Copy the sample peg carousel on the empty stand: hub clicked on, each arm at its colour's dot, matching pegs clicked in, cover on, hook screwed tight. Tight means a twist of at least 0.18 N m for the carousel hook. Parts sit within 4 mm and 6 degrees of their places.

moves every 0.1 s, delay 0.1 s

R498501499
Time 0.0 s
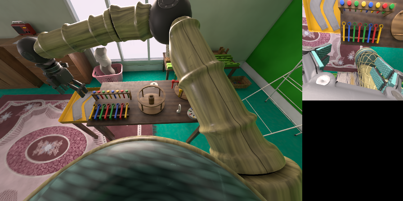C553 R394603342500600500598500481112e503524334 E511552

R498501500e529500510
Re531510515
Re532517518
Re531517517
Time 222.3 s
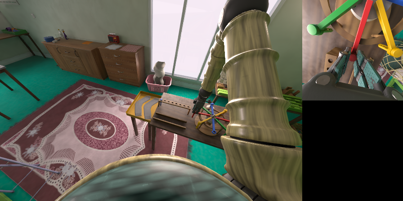C546 R599681391500600501464501407020e570513355 E492546

R504508498
R503502498
R499495500
R497491500
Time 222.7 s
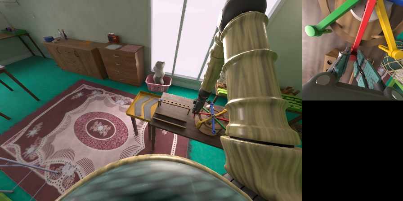C546 R599682390500600501463501407020e569514355 E492546

R497489500
R498493500
R498498501
hold
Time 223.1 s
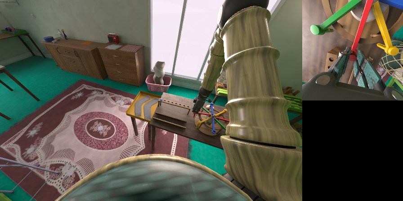C546 R598678391500600501463501407020e567511354 E492546

R500501500
hold
R500496499
R500492500
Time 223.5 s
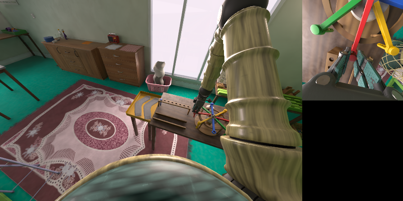C546 R598678391500600501463501407020e567511354 E492546

R500492500
R499495499
R499500500
R500504500
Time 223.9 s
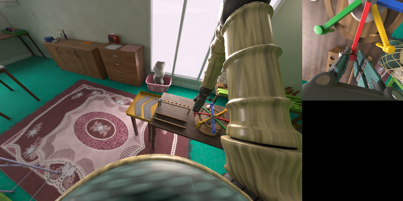C546 R598675391500600501463501407020e566509353 E492546

R501507500
R501508500
R501509499
R501509499
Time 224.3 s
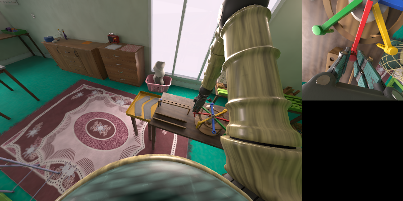C546 R598678391500600500463500407020e567510353 E492546

R502509499
R502509499
R501511499
R500511499
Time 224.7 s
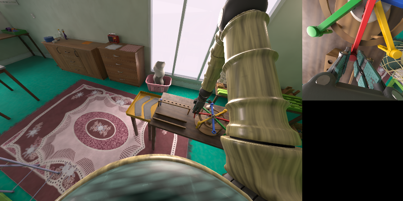C546 R599682390500600500463500407020e569513355 E492546

R499507499
hold
R499499500
R498493500
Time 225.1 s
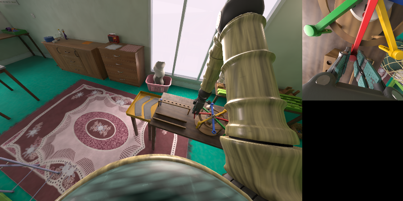C546 R599683390501600501464501407020e569515356 E492546

R497489501
R497489500
R498493500
hold
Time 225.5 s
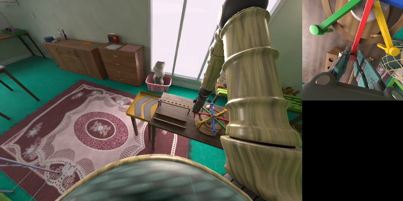C546 R598679391500600501463501407020e567511354 E492546

hold
hold
R499496500
R499492499
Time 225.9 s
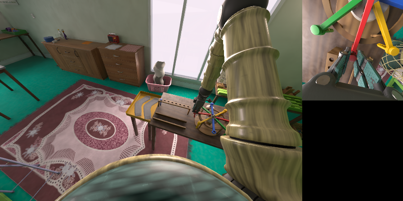C546 R598678391500600500463500407020e567511354 E492546

R499492499
R500495500
R500500501
R500504500
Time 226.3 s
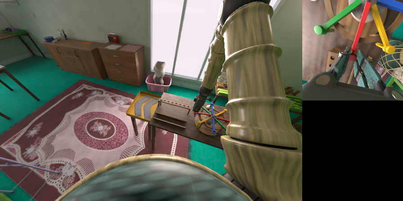C546 R598675391500600501463501407020e566509353 E492546

R500507499
R501508499
R501509499
R501509499
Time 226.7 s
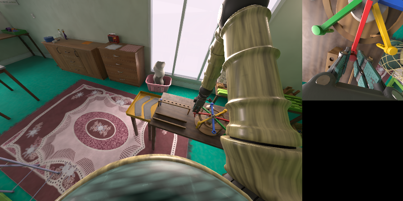C546 R598678391500600500463501407020e567510354 E492546

R502509499
R502509499
R501511499
R500513500
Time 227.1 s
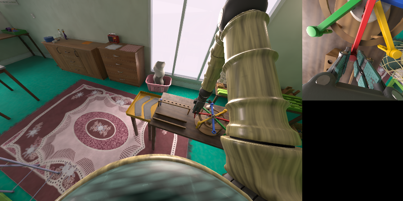C546 R599682390500600501463501407020e569513355 E492546

R500509500
R500505500
R499498500
R498491500
